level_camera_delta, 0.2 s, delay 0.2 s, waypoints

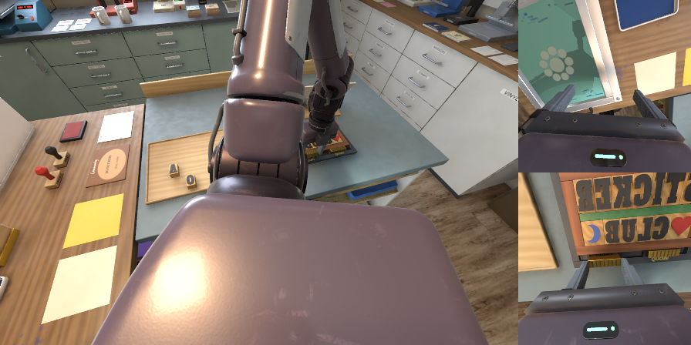R 177 513 466, 0 100 0, 96 0 28, 59. L -458 387 -105, 0 100 0, 9 0 100, 110. Base. Head -85 53. Camera 1424, 0 80 60, 100 0 0

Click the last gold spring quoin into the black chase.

R499511503500501500488 L500500500500500500500 B499500499 E501500
